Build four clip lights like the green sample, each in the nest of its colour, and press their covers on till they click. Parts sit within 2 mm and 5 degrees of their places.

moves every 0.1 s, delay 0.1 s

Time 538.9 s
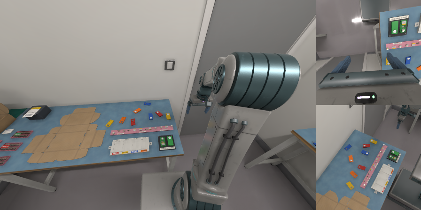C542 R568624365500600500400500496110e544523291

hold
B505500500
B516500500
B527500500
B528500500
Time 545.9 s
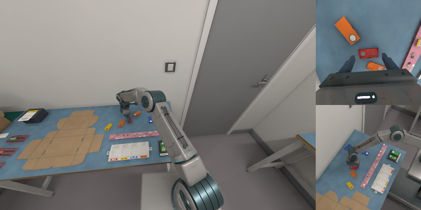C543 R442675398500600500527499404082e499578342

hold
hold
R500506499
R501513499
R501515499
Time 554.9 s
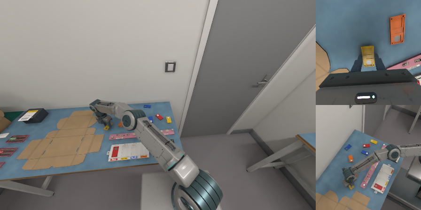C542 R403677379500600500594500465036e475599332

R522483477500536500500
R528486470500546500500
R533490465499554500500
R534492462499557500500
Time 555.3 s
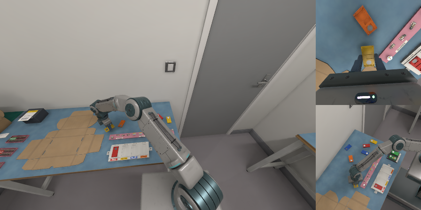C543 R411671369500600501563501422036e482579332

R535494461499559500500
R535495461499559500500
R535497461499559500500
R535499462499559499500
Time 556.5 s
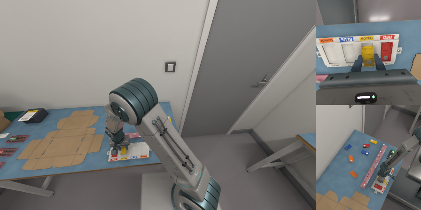C542 R448673329500600501401500490036e489541300

R500508499
R500505500
hold
hold
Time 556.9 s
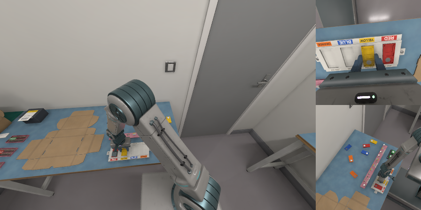C542 R448676328500600500400500491036e487543300

hold
R500501500
R500503500
R500505500
R500504500
hold
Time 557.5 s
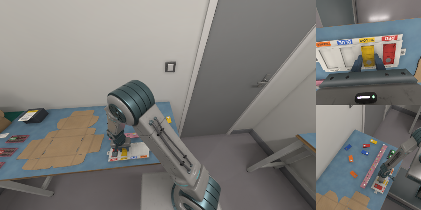C542 R448677328500600500400500491036e486544301

hold
hold
R500501500500500500511
hold
hold
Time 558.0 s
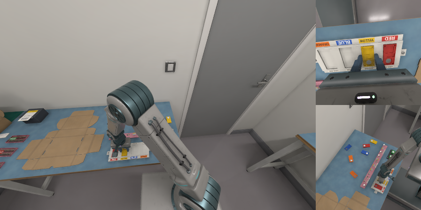C542 R447678328500600500400500491047e486544301

hold
R501500500
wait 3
R500494500
R501487502500500500535
R503481511500501500500
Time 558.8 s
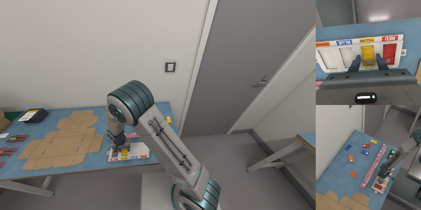C543 R448677328500600500400500491047e486543301

R506479524501502500500
R510481541502502500500
R514484553503503500500
R517488560503503500500
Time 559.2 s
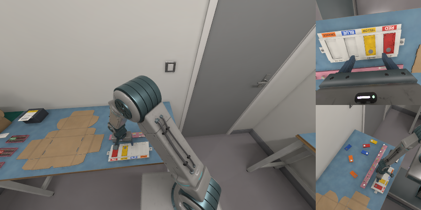C542 R450669337500600502400500493082e491540302

R517490563504504500500
R516492565504504500500
R516494565504504500500
R517496565503503500500
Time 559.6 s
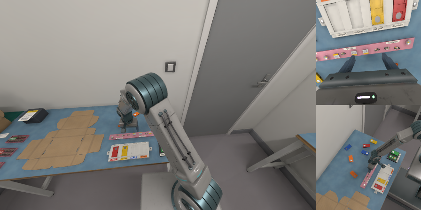C542 R457665362500600506400500498082e496543311

R517498564504503500500
R517499564504504500500
R517501564504504500500
R517503565504504501500
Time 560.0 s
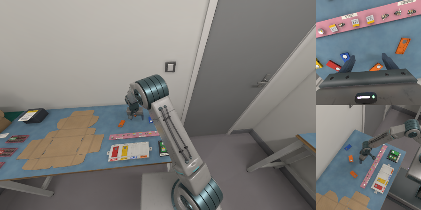C542 R464664388501599511400501503082e498550322

R517505565504504500500
R517506565504504500500
R517508564504503500500
R517510560504503500500
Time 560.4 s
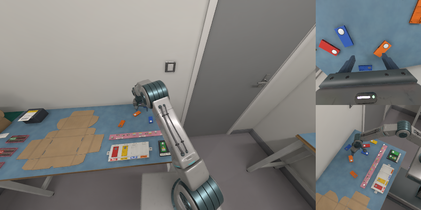C542 R472665415502599516400500509082e501564335

R515512555504503500500
R510516542
R507520529502502500500
R503518514
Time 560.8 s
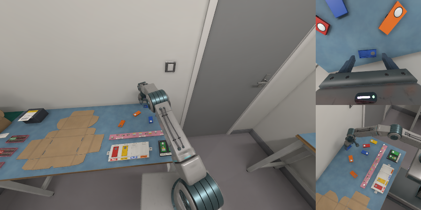C543 R478671437503598519401500512082e504583347

R501513505
hold
R500502500
hold
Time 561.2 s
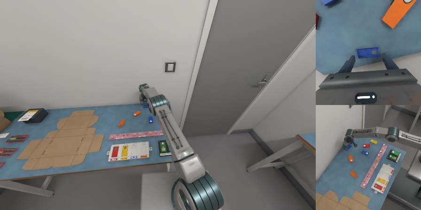C542 R479676441503598520401500514082e504591349

hold
R500502499
R500504499
R501507499
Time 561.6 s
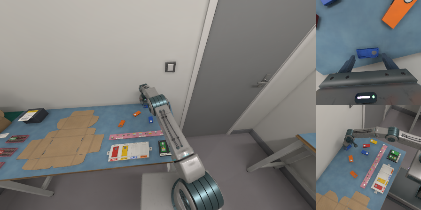C542 R479677440503598521401500514082e504591349

R501508499500499500500
R501507499
R500505499
R500503500
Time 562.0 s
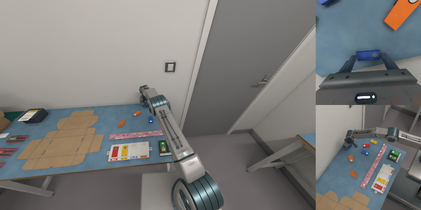C543 R479680440503598521401500513082e504592350

R500502500
hold
R500500500500500500485
hold
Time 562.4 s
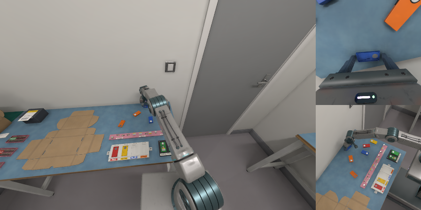C543 R479680440503598521401500513082e504592350

hold
hold
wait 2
R501498499
R500496498
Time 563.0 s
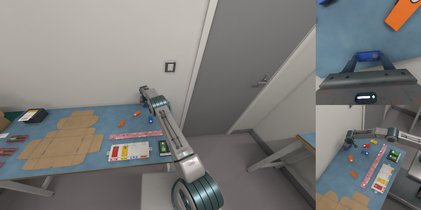C543 R479680440503598521401500513070e504592350

R499496490
R497498482
R496499476
R497501477
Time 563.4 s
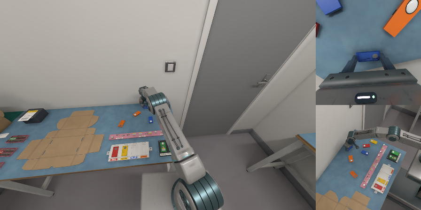C542 R478679435503598521401500513070e504587348

R498503485
R500503494500500500512
hold
hold
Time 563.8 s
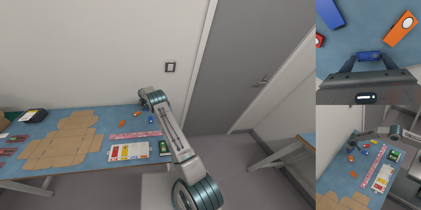C543 R478680430503598521401500513082e502580345

R500500500
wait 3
R500493500
R500488500500499500500
R500488500499492500500
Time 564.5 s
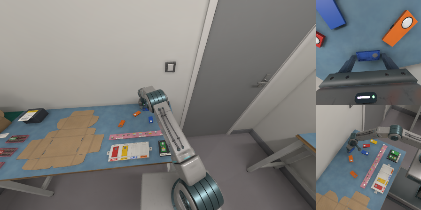C543 R478679430503598521401500513082e502580345

R499493500497482500466
R499496501496470500500
R499497500495461499500
R500497499495455498500
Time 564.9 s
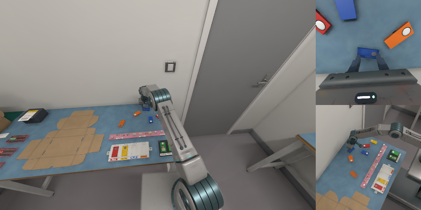C543 R477676430497599517402500482048e506579346

R499498499495453497500
R500498500495452496500
R500498500495452495500
R501498500496454495500
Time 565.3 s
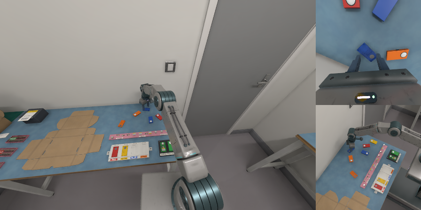C542 R477675430494600506434500425048e513584350

R501498500498458495500
R501498501499467496500
R501499500499478497500
R501504500500489499500
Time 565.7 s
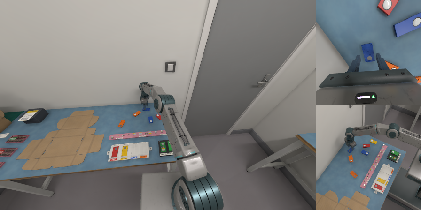C542 R477674430499600500481500402048e513592352

R500507500
R500506500
hold
hold
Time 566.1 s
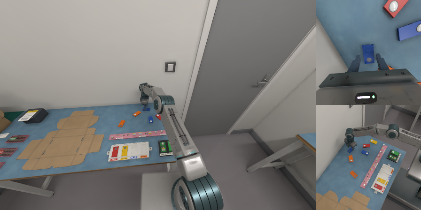C543 R478677430500600500487500401048e513593353

hold
R500504499
R500509499
R500511499
R500509500
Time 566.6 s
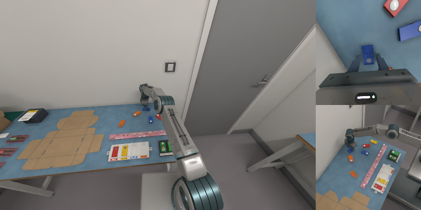C542 R478679430500600500487500401048e513594353

R500505500
R500502500
hold
R500500500500500499486
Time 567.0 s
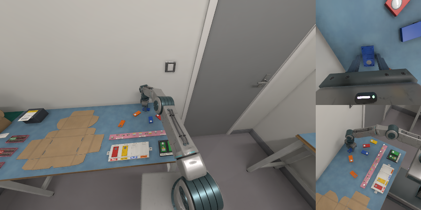C543 R477681430500600500487500401048e512595353

hold
R500500500500500500500
hold
hold
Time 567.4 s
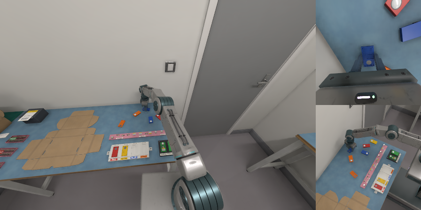C542 R477681430500600500487500401036e512596353

hold
R500494500
R500487498500501500500
R498482488500504500500
R497483475500509500500
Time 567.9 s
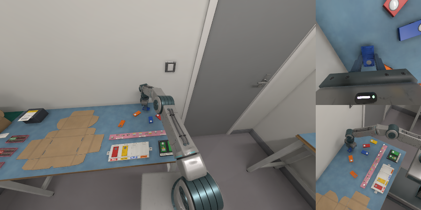C543 R477677429500600500486500401036e512594353

R495485459500515500500
R494487447499520500500
R492490439499523500500
R493492435499525500500
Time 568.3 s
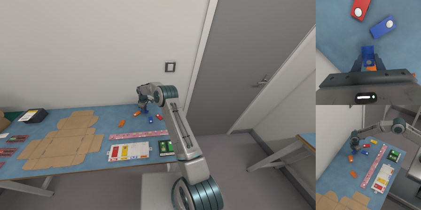C542 R475672412500600500464500407036e513573346

R492494434499525500500
R493494434499525500500
R492496434499525500500
R493498434499525499500
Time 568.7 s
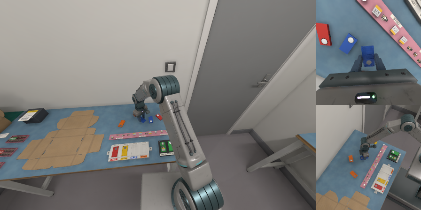C543 R471669386500600501433500425036e510554332

R492499434499525499500
R492500434499525500500
R492501434500525500500
R493503435500525500500
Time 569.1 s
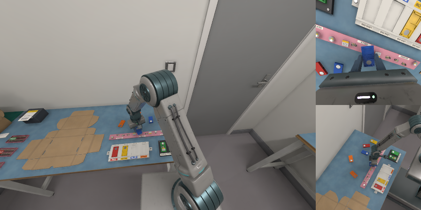C542 R468669359500600500412500453036e504543317

R493505439499524500500
R494506445499522500500
R495508458499516500500
R496511471499511500500
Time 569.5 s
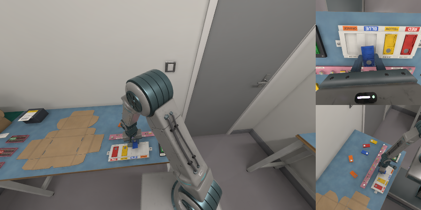C542 R465671335500600500401500484036e498537303

R498512485
R500511495500502500500
R500507499
R500504500
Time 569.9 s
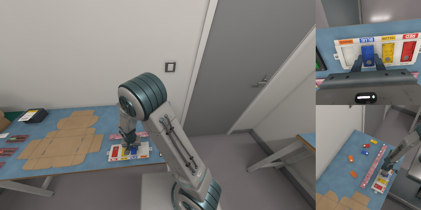C542 R464675329500600500400500491036e494539301

hold
hold
R500500501
hold
R500501500
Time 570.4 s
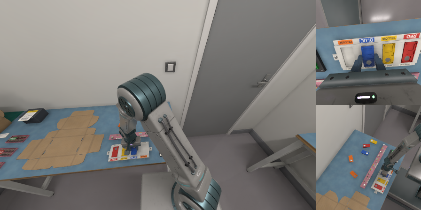C542 R464676330500600500400500491036e493539301

R500502500
R500504500
R500504500
R501504500
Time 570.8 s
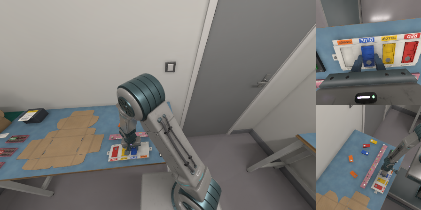C542 R464677330500600500400500491036e493539301

hold
hold
hold
R500500500500500500511
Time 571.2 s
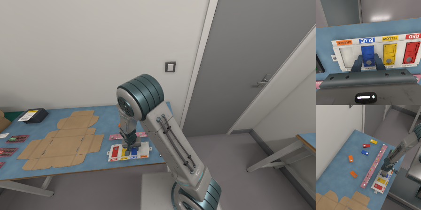C542 R464678329500600500400500491036e492540302

hold
hold
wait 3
R500494500
R499487501
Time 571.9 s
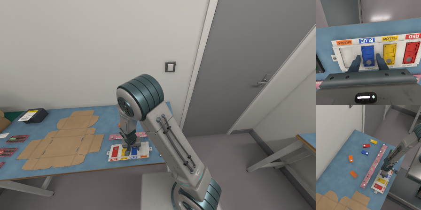C542 R464678329500600500400500491047e492540302

R494484509500501500500
R488484519500503500500
R480488532500505500500
R474491541500507500500
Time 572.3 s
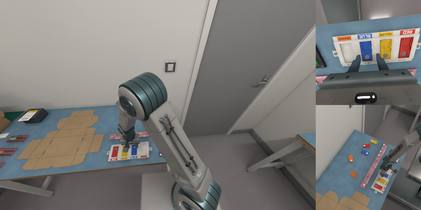C542 R461672333500600500400500493047e494538301

R470493547500508500500
R468495550500508500500
R468497551500508500500
R468500551500507500500
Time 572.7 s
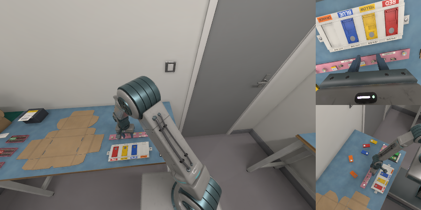C542 R450669351500600500400500503047e490545307

R468502551500507501500
R468503551501508501500
R470504549501508501500
R472507544501507500500
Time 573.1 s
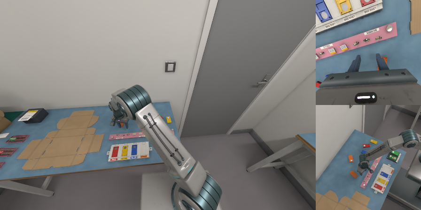C543 R437669372500600500401500514047e483559317

R479511534500505500500
R485513523500503501500
R492512511
R497510503
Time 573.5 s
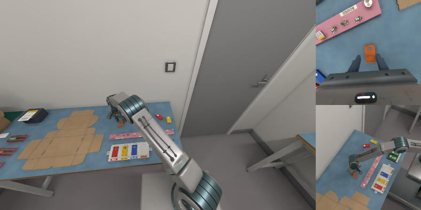C543 R428674388500600499402500522047e477577326

R499506500501500500500
hold
hold
R501500500
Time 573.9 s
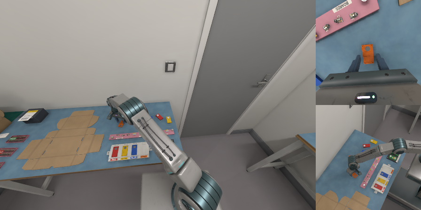C543 R428676388500600500402500522047e477578326

hold
hold
R500504500
R501508500
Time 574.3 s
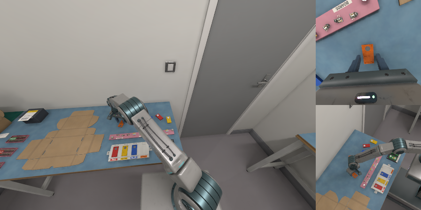C542 R428677388500600500402500522047e477578326

R501510500
R500509500
hold
hold
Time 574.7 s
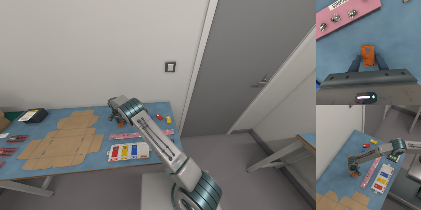C542 R428680388500600500402500522047e476580327

hold
R501500500500500500487
hold
R500500500
hold
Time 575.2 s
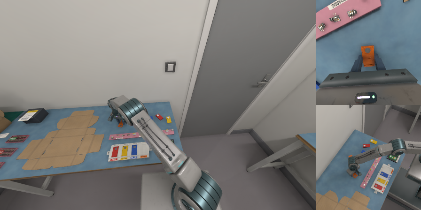C542 R428681388500600500402500522036e476580327

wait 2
R500494500
R501487499500498500500
R506483494500490500500
R512484487500479500500
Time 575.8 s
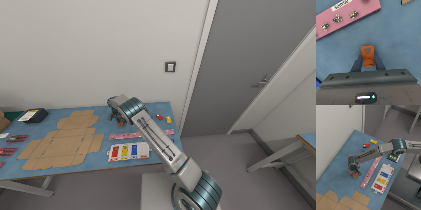C543 R428677388500600500402500520036e477578327

R519486480500466500500
R525488474500455500500
R529490470500447500500
R530492469500444500500
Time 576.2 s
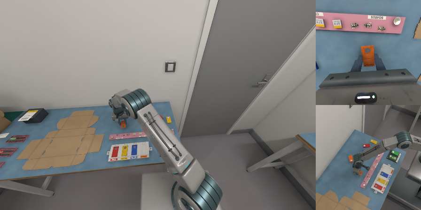C542 R438672377500600500409500459036e486562324

R530493468500443500500
R530494468500443499500
R530495467500443499500
R530496468500443500500
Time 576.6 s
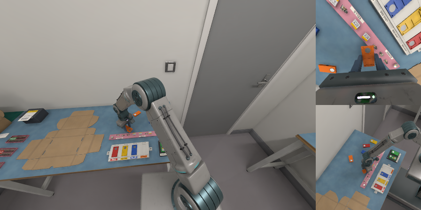C542 R450669364500600500466500406036e499550322

R530498468500443500500
R531499468500443499500
R530500468500443499500
R530501468500443500500
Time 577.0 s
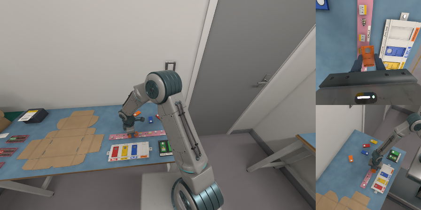C542 R460669352500600501536500407036e508544321

R530502468500443500500
R530503468500444499500
R528504470500447499500
R526506473499452500500
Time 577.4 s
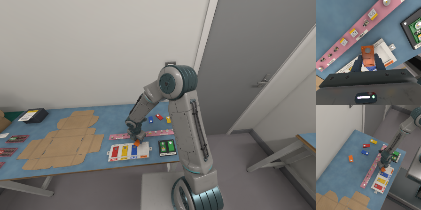C542 R472670339500600501592500461036e518539319

R520508479499463500500
R514510486500475500500
R506511493500487500500
R502511497
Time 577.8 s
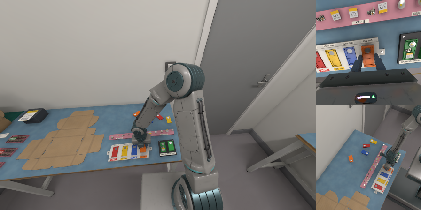C542 R479673331500600500600500507036e523538319

R501508500
R500504500
R500501500
hold
